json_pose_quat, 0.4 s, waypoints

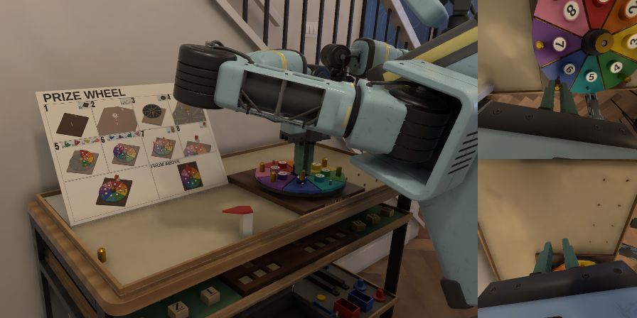R 520 -141 139, 0 0 -100, -97 -26 0, 21. L 361 152 102, -1 0 -100, -27 -96 0, 12. Base. Camera -234 851 408, 73 -61 -30, -64 -77 2
{"right": {"position": [0.520, -0.141, 0.139], "rotation": [0.001, 0.794, -0.608, 0.000], "gripper": 0.021}, "left": {"position": [0.361, 0.152, 0.102], "rotation": [0.000, -0.991, 0.134, 0.003], "gripper": 0.012}, "base": [0.000, 0.000, 0.000]}

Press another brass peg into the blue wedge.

{"right": {"rotation": [0.001, 0.796, -0.606, -0.002]}, "left": {"position": [0.361, 0.149, 0.098], "rotation": [0.002, -0.991, 0.131, 0.000], "gripper": 0.000}, "base": [0.000, -0.001, 0.000]}
